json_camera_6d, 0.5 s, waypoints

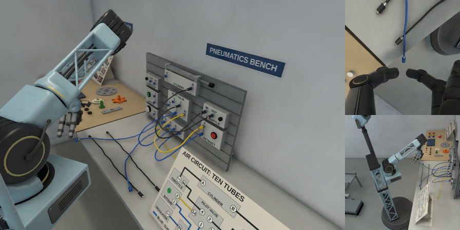R -551 61 1229, -5 89 45, -4 45 -89, 15, tips 0 -20 158, 30 125 157, 0 18 160, -30 122 159. Base. Camera 769, 5 -87 -49
{"arm": {"position": [-0.551, 0.061, 1.229], "rotation": [0.998, 0.068, -0.014, -0.044, 0.451, -0.891], "gripper": 0.015, "thumb": [0.000, -0.020, 0.158], "index": [0.030, 0.125, 0.157], "middle": [0.000, 0.018, 0.160], "ring": [-0.030, 0.122, 0.159]}, "base": [0.000, 0.000, 0.000]}

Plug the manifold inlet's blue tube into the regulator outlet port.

{"arm": {"position": [-0.535, 0.143, 1.262], "rotation": [0.993, -0.073, -0.098, -0.037, 0.584, -0.811], "gripper": 0.016, "thumb": [0.000, -0.020, 0.158], "index": [0.030, 0.124, 0.157], "middle": [0.000, 0.019, 0.160], "ring": [-0.030, 0.125, 0.156]}, "base": [0.000, 0.000, 0.000]}
